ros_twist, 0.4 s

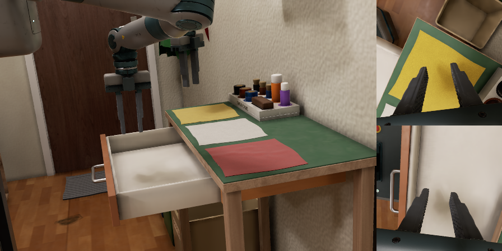R 342 46 818, -4 0 -100, 100 1 -4, 39. L 586 311 884, 0 0 -100, 80 61 -1, 43. Base. Camera 269 -1246 1176, 18 95 -27, 97 -21 -9

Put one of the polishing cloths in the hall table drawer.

right_twist: {linear: {x: 0.192, y: 0.071, z: 0.031}, angular: {x: 0.01, y: -0.03, z: 0.00}}
right_gripper: {position: 0.039}
left_twist: {linear: {x: 0.015, y: 0.066, z: -0.021}, angular: {x: 0.00, y: 0.00, z: -0.49}}
left_gripper: {position: 0.043}
cmd_vel: {linear: {x: 0.000, y: 0.000}, angular: {z: 0.000}}
